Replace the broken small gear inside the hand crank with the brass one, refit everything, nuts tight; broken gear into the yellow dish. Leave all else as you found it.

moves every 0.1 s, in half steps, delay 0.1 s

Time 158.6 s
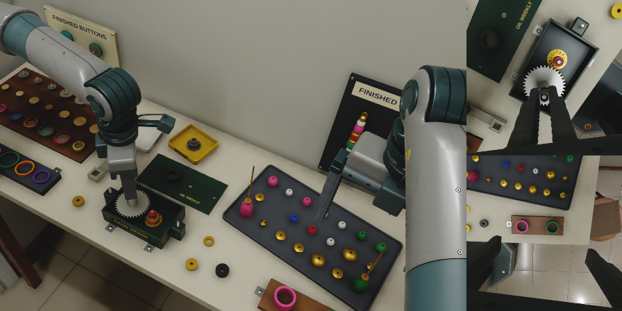C549 R555637325500600500584500445128e538605249 L456688377500600500528500404014e383618421

L497498499500384500500e495464486
L497498499500390500500
L497498499500422500500
hold
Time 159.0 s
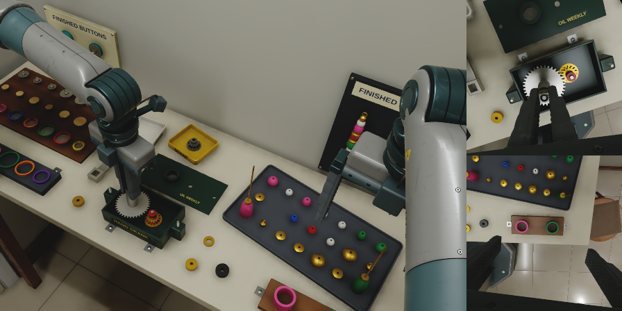C549 R555637325500600500584500445128e538605249 L456688378500600499578500437014e382612419

hold
hold
hold
L497502499
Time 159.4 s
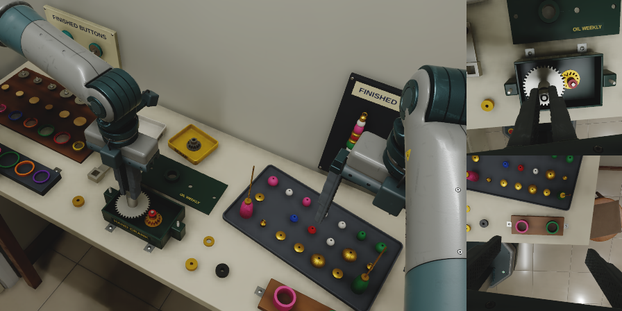C549 R555637325500600500584500445128e538605249 L456688378500600499591500459014e382610418

L497510499
L497514499
L497512499
hold
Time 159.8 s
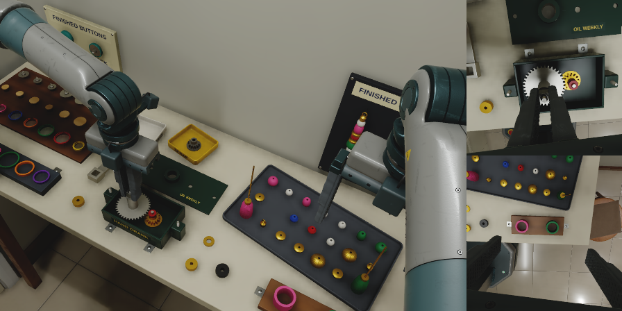C549 R555637325500600500584500445128e538605249 L456690378500600499591500459014e383611419

hold
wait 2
L496500498
L497502499
L497504499
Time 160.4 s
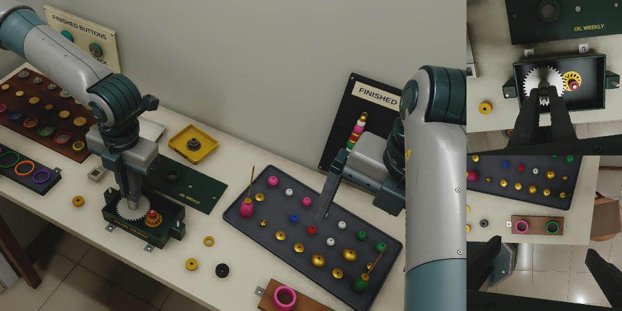C549 R555637325500600500584500445128e538605249 L456691378500600499591500459014e383612419

L497504499
hold
L497502499502498499522
L497500499
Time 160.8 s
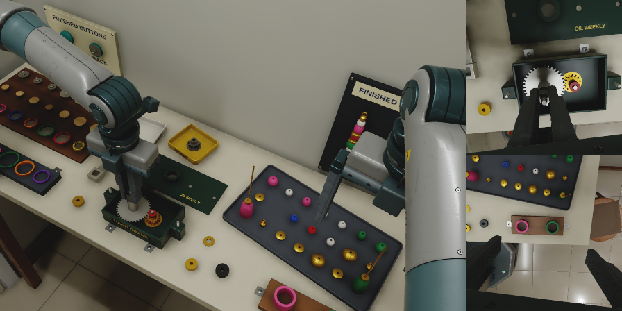C549 R555637325500600500584500445128e538605249 L456692378500600499591500459014e383613419

hold
hold
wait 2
L497476499
L497452499
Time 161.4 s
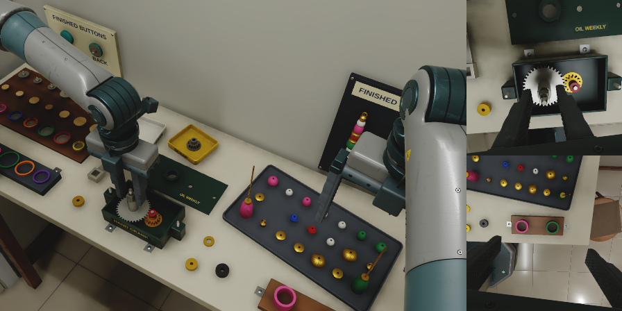C549 R555637325500600500584500445128e538605249 L456692378500600500592500460036e383612419

L497422499
L499416503
L514440524500502500500
L534480550500504500520e513506498
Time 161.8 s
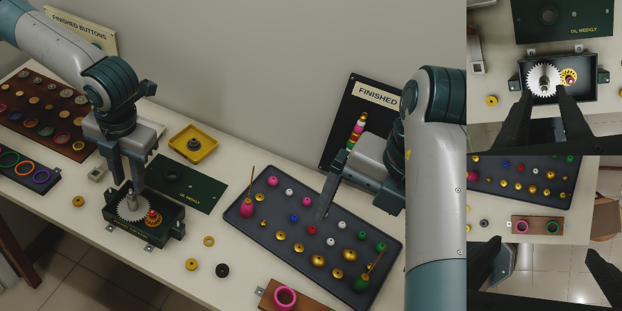C549 R555637325500600500584500445128e538605249 L457680378500600500592500460036e381608417

L552524576e528534505
L564552592500506500500e537552509
L568572597500506500500e544566509
L564580592500506500500
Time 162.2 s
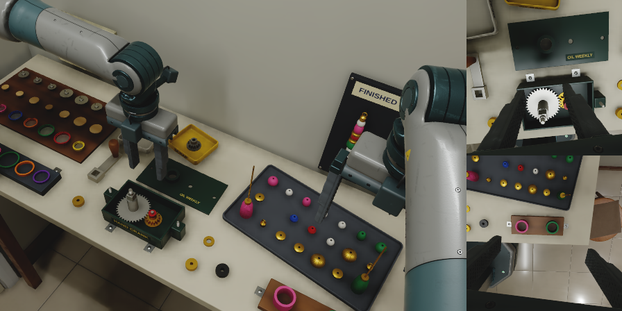C549 R555637325500600500584500445128e538605249 L466684391500600499590500457056e384611418

L548570571502504499500
L530554545
L513530520
hold
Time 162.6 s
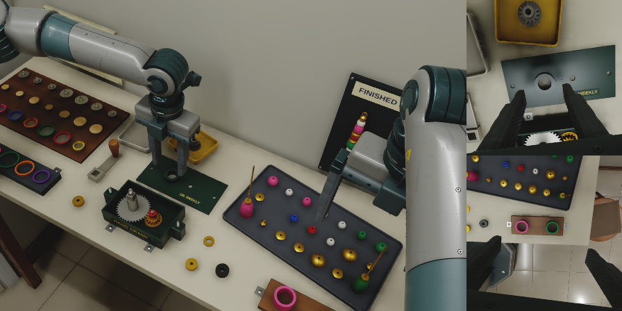C549 R555637325500600500584500445128e538605249 L474696402499600499589500455056e391621419

L498502501502502499500
hold
hold
L497514499
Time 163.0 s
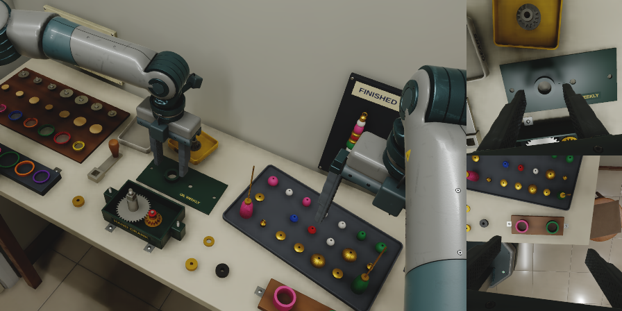C549 R555637325500600500584500445128e538605249 L475697403500600500589500454056e391623419

L498530501
L497544499
L498546501
L499534498
